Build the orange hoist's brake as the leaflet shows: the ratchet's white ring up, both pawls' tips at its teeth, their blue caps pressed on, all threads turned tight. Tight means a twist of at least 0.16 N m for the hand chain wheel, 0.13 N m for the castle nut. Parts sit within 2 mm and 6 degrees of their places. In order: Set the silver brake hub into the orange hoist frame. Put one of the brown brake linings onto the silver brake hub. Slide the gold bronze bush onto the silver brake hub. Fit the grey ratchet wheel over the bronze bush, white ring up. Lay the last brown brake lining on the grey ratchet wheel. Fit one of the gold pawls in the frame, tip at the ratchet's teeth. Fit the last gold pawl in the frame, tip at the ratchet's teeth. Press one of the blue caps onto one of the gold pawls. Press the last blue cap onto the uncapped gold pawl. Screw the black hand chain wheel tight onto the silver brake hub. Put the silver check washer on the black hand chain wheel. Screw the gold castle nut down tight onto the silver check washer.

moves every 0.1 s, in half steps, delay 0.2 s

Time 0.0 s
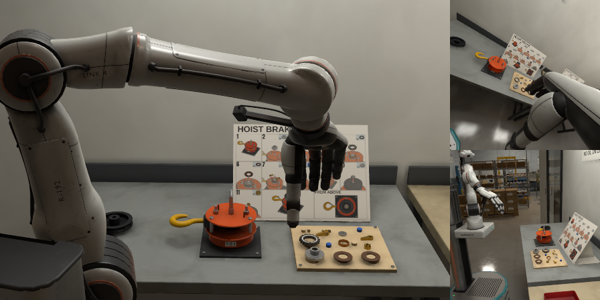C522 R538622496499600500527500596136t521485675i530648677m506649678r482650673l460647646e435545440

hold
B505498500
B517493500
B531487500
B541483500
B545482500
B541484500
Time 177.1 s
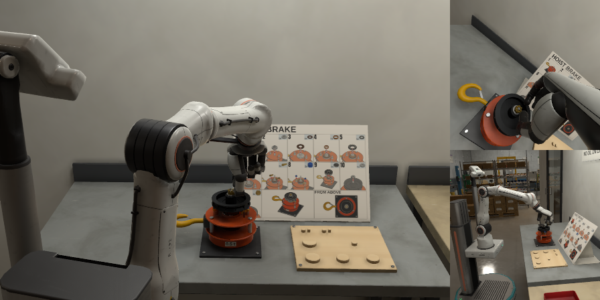C522 R509670604500600499496501600008t523545655i525586657m509562605r486557593l470556585e473589478

R469498480t505507498
R494498458t503506498
R519498467t500501500
R537498492
R546500501
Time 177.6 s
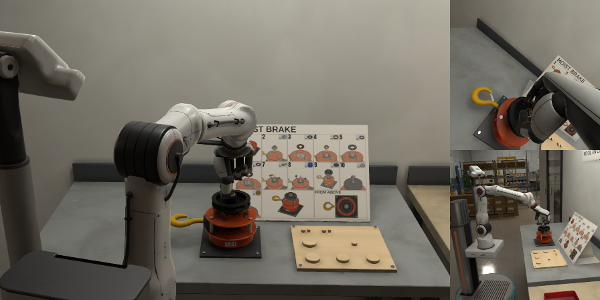C522 R501670599500600500496500600005t526548654i525586657m509562605r486557593l470556585e469588471

R556502495t499499500
R537502492i500495498
R512502493i501495498
Ri500499499
hold
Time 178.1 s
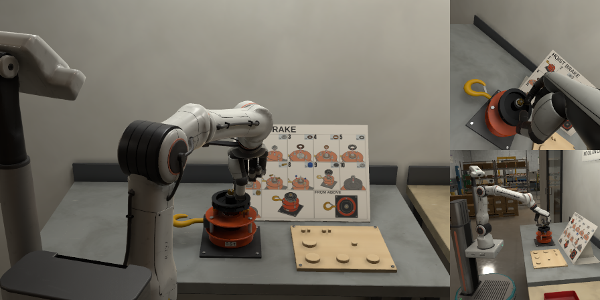C522 R511670598500600500496500600006t524547655i525587657m509562605r486557593l470556585e471589474

hold
hold
hold
R497498499
hold
hold
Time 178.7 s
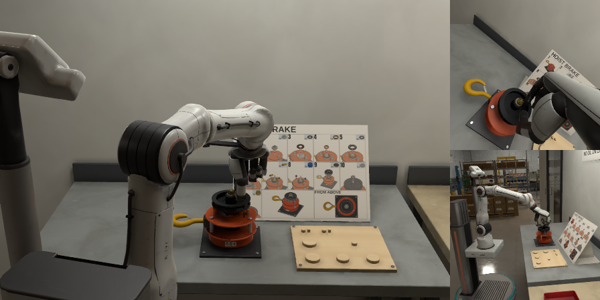C522 R510670598500600500496500600006t524547655i525586656m509562605r486557593l470556585e471589474

hold
R497500511500496500500
R492500523500492500500
R480500517500490500500
R472498503500490500500
R482496496502494499500
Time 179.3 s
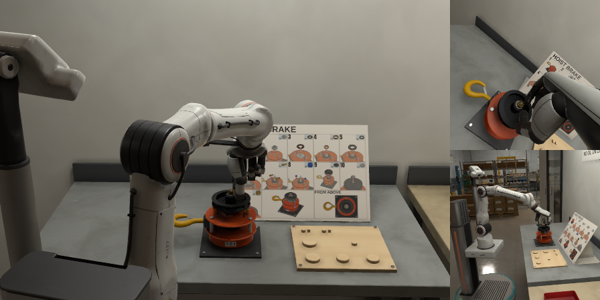C522 R509670600500600500493500600006t524547655i525586656m509562605r486557593l470556585e472589476

R494498497
hold
Rt500502500i500498500
Rt500505500i500495500
hold
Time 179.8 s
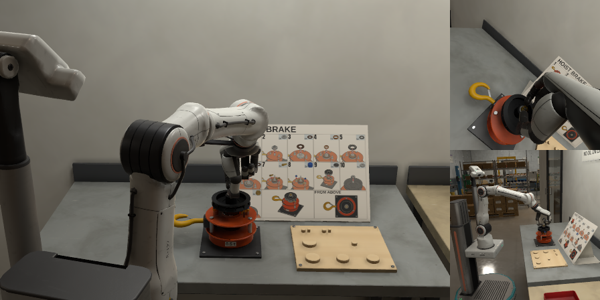C522 R505670601500600500488500599006t524547655i525586656m509562605r486557593l470556585e472589476

Rt500499500i500495500
Rt501504498i501496498l500500499
Rt502513493i503488493m500500496r500500497l500500497
Rt503522489i504481488r500500496l501501496
Rt503523488i504479487m500500495r500500496l501501496
R501498497500502500500t503524488i504478487m500500495r500500496l501501496
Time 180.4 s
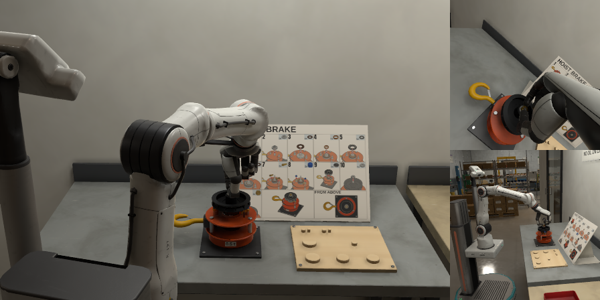C522 R505670601500600500488500599001t524549654i526582656m509562604r486557592l470556583e472589476

R501498497500518500500r500500496l501501497
R501498497500534500500m500500496r500501496l500501497
R501498497500540500500m500500496r500501496l500501497
R501498497500542500500
R501500497500542500500m500500496r499501496l500501497
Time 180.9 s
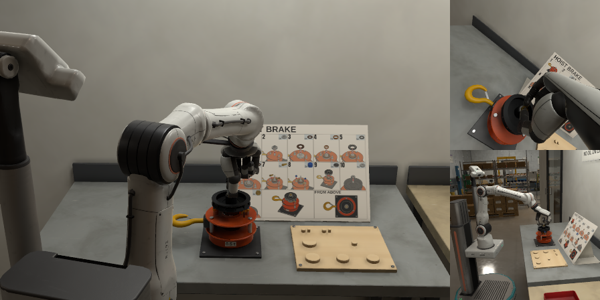C522 R505670601500600500502500600001t523550654i526582656m509562596r486557586l470558577e471589474

R501500497499542498500
R500500496499544498500m500501497r499502498l500501498
R500500496500542500500
R501500497500542500500t505523488m500502498r500502499
R501500497500544500500
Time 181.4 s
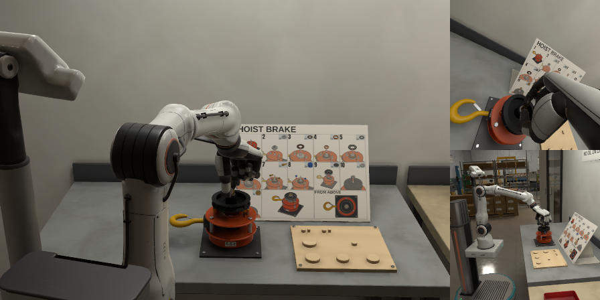C522 R505670601500600500541500591001t523550654i526583657m509562590r486559581l469559573e468588470

R501500497498544501500
R501500497497540499500
R501500497497524499500
hold
hold
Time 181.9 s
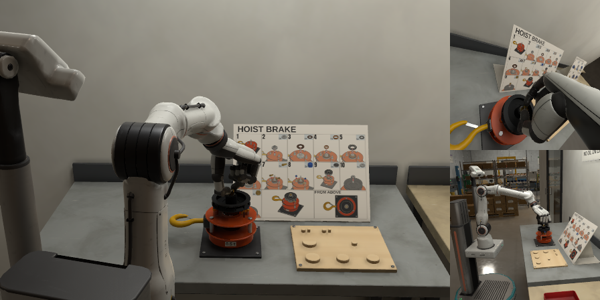C522 R505670601500600501573499568002t522550654i526582657m509564589r486561580l469559573e468588473

R502500495500518500500
R500500496500534500500t507523487
R500500496498540501500
R500500496499542503500
R500500496499542503500
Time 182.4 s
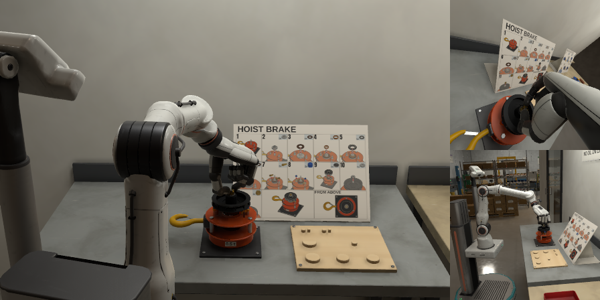C522 R505670601501600501583499556002t522551654i526583657m509564589r486561580l469559573e468589476

R500500496498540501500
R498500496498540501500
R498500496498540501500
R498500496498542501500
R498500496498540501500
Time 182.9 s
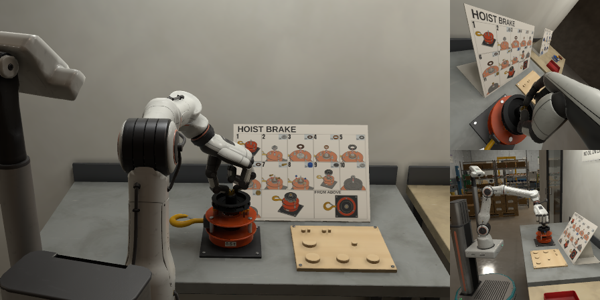C522 R505669601501600501598499520002t523550654i527583657m509564589r486561580l469559573e468591486

R500500496499524503500
R499500494499508503500
hold
hold
R497500495498522501500
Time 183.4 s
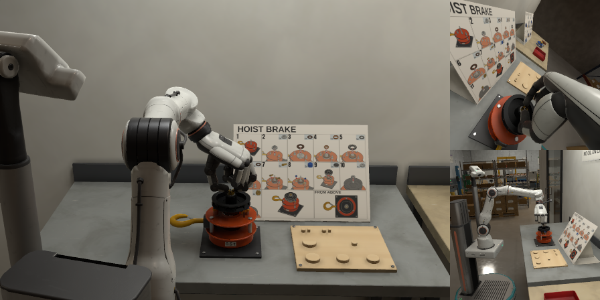C522 R505669601501600501600499495002t521550655i527583657m509564589r486561580l469559573e468593494

R497500495499544503500t509524487
R498500496501552502500
R498502496501548502500
R496502497499530503500
hold
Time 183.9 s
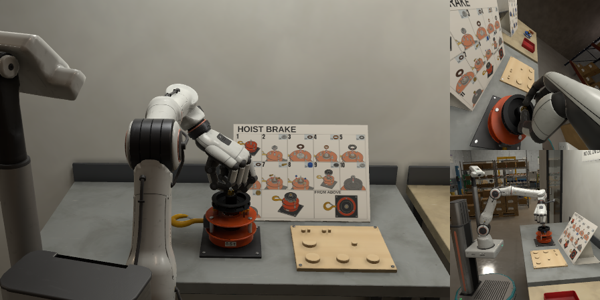C522 R505669601501600501595499470002t522550655i527583657m509564589r486561580l469559573e468596502

R497502495
R497502495498502501500
hold
hold
R497502495501524502500t511524487
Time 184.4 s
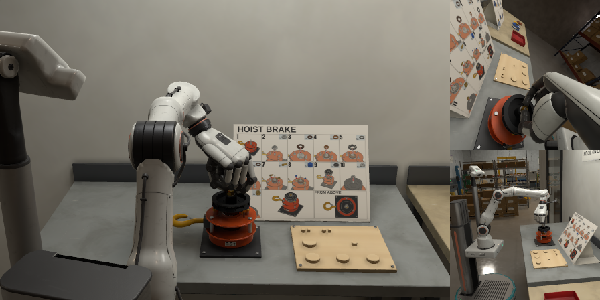C522 R505669601501600500591499458002t521550655i527583657m509564589r486561580l469559573e468599506

R495502496501544502500
R496502497499552503500
R496502497499550503500
R495502496499530503500
R495502494499512503500
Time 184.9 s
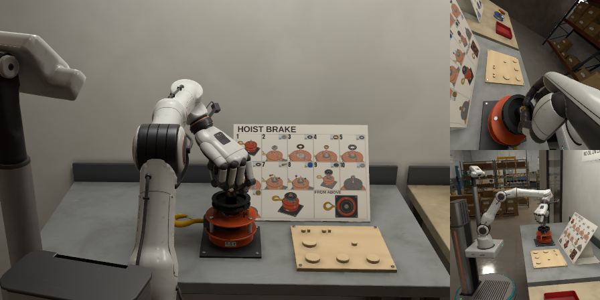C522 R505669601501600500577499436002t521550655i527583658m509564589r486561580l469559573e470603514

hold
hold
Rt508519491i502482489
Rt503507498i500493497
Rt500499500i500501500
Ri501501500
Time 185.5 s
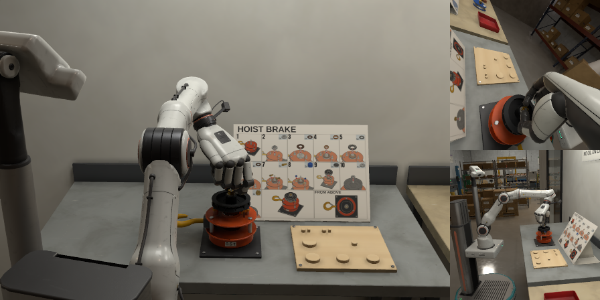C522 R505669601501600500568500427003t522550655i527583658m509564589r486561580l469559573e471606518

Rt498497500i500502500
Rt499497500i500502500
Rt500494500i499506500m500499503r500499502l500499502
R502500499t501495500i498506499m500499508r500498506l500500504
Rt502497500m500499508r500499505l501497507
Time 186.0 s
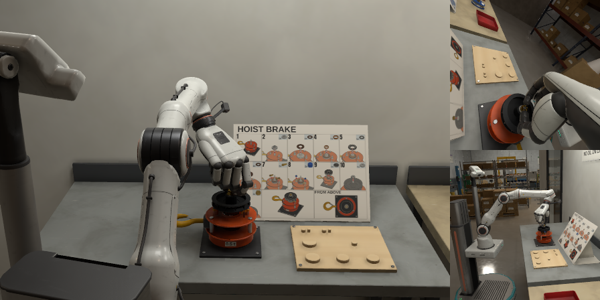C522 R504669600500600500567500426007t522547655i527586658m509564589r486561580l469559573e471606518

Ri499500499m500500509r500498509l501499504
Rm500499508l501497505
Rm500499507r500499506l501498504
Rm499500503l501499504
Rm499500502r500500502
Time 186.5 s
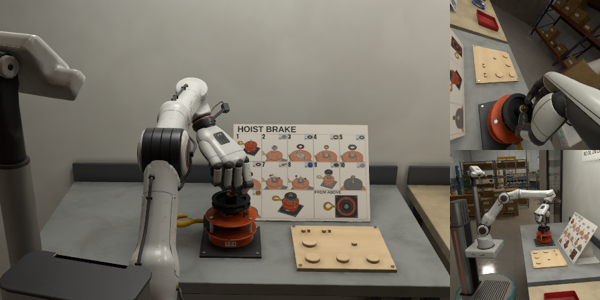C522 R504670601500600500568500426013t524542655i525591657m509562601r486557590l469557580e471606518

Rt501500500m500500501l500500502
Rl500500501
hold
R501498497
R503498496
hold
R501498497
hold
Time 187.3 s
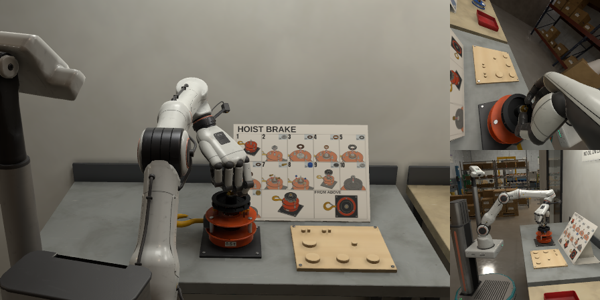C522 R505670600500600500568500426013t525542655i525591657m509562605r486557594l470555585e471606518

hold
R501476497500498500500
R501450493500496500500t500497500i500502500
R503426476500486500500t499492500i499508500
R506414456500478500500t497487506i497513506
R511424431500474500500t496488510i497512510
R516442410500472500500i498507508
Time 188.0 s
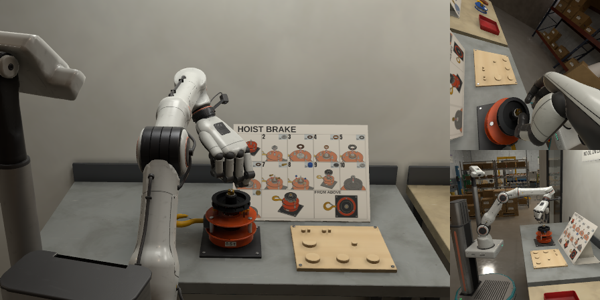C522 R505660599500600500571500430018t524539655i524594657m509562605r486557594l470555585e470604515

R518456400500474500500t497498503
R517460396499474498500t498500501
R514466407499474498500t499499501
R510474425497474499500t502498501
R506486456497484499500
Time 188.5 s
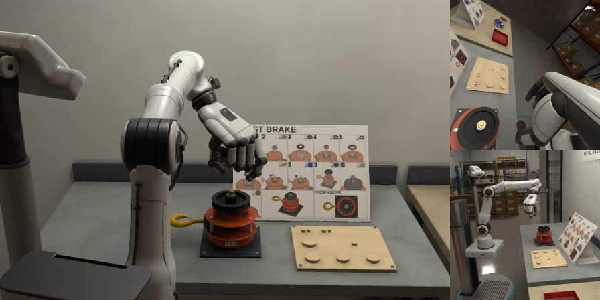C522 R509644575500600501587501451036t519527665i521607667m509562605r486557594l470555585e469590484

R503494485
hold
hold
hold
hold
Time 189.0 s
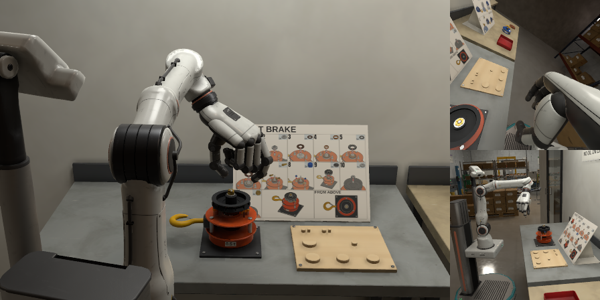C522 R510641565500600500593500462038t521525666i521607667m509562605r486557594l470555585e467588470

hold
hold
hold
hold
hold
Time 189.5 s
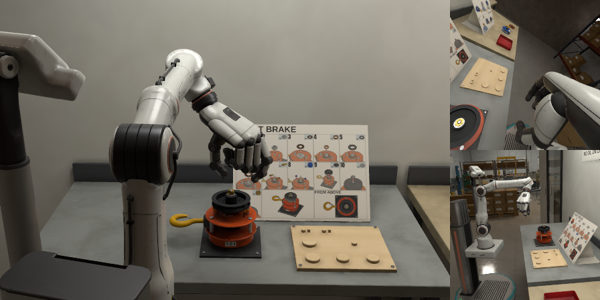C522 R510641565500600500592500462038t521525666i521607667m509562605r486557594l470555585e467588471

hold
hold
hold
hold
hold
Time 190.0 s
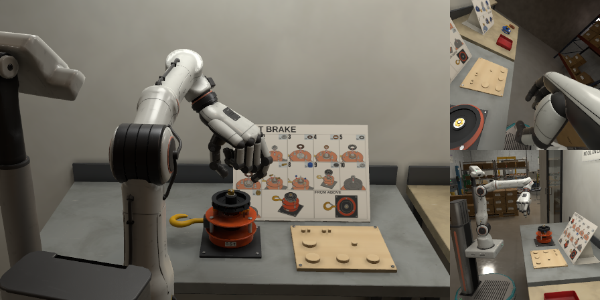C522 R510641565500600500592500462038t521525666i521607667m509562605r486557594l470555585e467588471

done
